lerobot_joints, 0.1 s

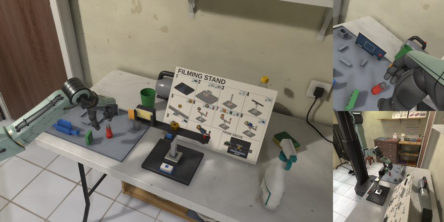R joints 24 2 112 17 -80 -27, 547 -123 113, 0 0 -100, 100 9 0, 47, tips 19 23 148, 31 89 150, 8 89 150, -13 48 79. Torso joints 673. Camera -86 -783 862, 68 39 -62, 51 -86 2
{"j1.pos": 23.9, "j2.pos": 1.7, "j3.pos": 111.7, "j4.pos": 17.2, "j5.pos": -80.2, "j6.pos": -26.6, "grip.pos": 41, "thumb_x.pos": 19.2, "thumb_y.pos": 22.7, "thumb_z.pos": 148.3, "index_x.pos": 30.7, "index_y.pos": 89.1, "index_z.pos": 149.9, "middle_x.pos": 8.4, "middle_y.pos": 89.2, "middle_z.pos": 149.6, "ring_x.pos": -13.2, "ring_y.pos": 48.2, "ring_z.pos": 79.4, "t1.pos": 673.3}

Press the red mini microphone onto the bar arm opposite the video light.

{"j1.pos": 23.6, "j2.pos": 2.1, "j3.pos": 110.5, "j4.pos": 17.1, "j5.pos": -79.5, "j6.pos": -26.6, "grip.pos": 41, "thumb_x.pos": 19.1, "thumb_y.pos": 22.7, "thumb_z.pos": 148.3, "index_x.pos": 30.7, "index_y.pos": 88.1, "index_z.pos": 149.9, "middle_x.pos": 8.4, "middle_y.pos": 89.1, "middle_z.pos": 149.6, "ring_x.pos": -13.0, "ring_y.pos": 48.6, "ring_z.pos": 78.8, "t1.pos": 673.2}
